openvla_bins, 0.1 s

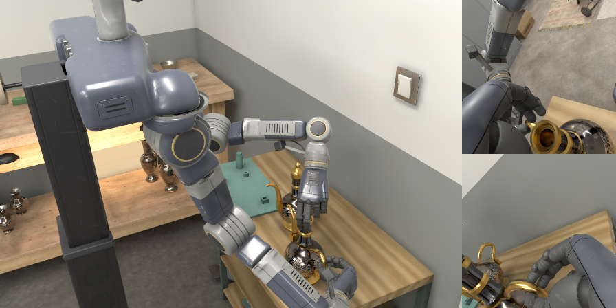R 244 284 1186, -34 -20 92, 93 -23 30, 11, tips 15 34 124, 24 59 125, 6 61 125, -10 40 64, -21 39 58. L 201 172 1232, 6 87 49, 27 -49 83, 52, tips 15 -13 124, 24 -80 125, 6 -80 125, -10 -41 63, -22 -39 59. Base. Camera 969, -6 -87 -49

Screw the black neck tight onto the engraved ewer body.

128 128 128 128 128 128 25 128 128 128 128 128 128 128 128 128 128 128 128 128 128 128 128 128 128 126 96 110 139 128 128 128 128 128 128 128 128 128 128 128 128 128 128 128 128 128 128
